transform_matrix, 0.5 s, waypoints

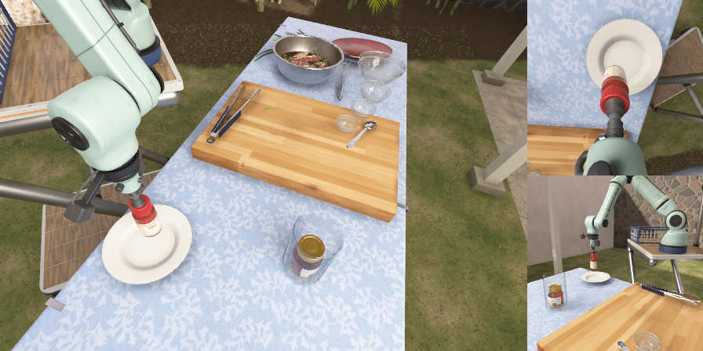R 191 -563 191, 0 -1 -100, -89 45 0, 0. Camera 254 -901 626, 33 55 -77, 90 -43 8
matrix: -0.447 -0.895 -0.001 0.191 -0.895 0.447 -0.007 -0.563 0.006 -0.002 -1.000 0.191; gripper: 0.000

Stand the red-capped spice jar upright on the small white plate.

matrix: -0.446 -0.895 -0.001 0.172 -0.895 0.446 -0.006 -0.550 0.006 -0.001 -1.000 0.143
